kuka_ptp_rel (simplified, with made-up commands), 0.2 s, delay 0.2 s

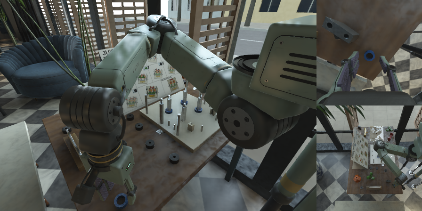R joints 13 108 -84 141 -74 80 7, 378 262 44, 0 0 -100, -86 -50 0, 56. Torso joints 611. Base. Camera 162 317 422, 64 -55 -54, -66 -75 -1

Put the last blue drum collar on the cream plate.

; hold
